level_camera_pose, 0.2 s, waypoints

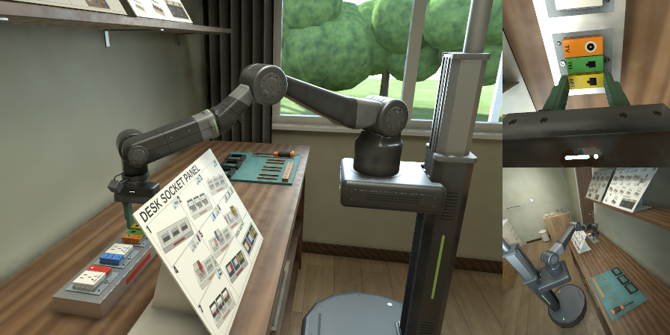R -302 472 916, 0 100 -1, -98 0 20, 49. Base. Camera 541, 0 32 95, 100 0 0
R425618479500600499402500520049 B500500500

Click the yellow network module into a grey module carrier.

R425620479500600499402500520039
